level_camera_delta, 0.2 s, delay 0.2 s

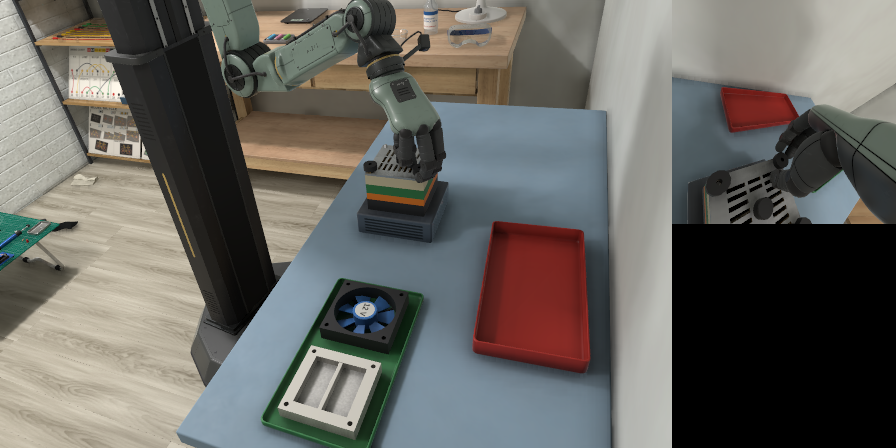R 92 470 782, 0 100 1, 36 1 -93, 29, tips 19 32 148, 31 80 150, 8 80 150, -13 48 79. Camera 623, -7 60 80, 99 12 0

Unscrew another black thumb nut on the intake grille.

R502499500499570501491t501505500i500496500m500497500r500500500
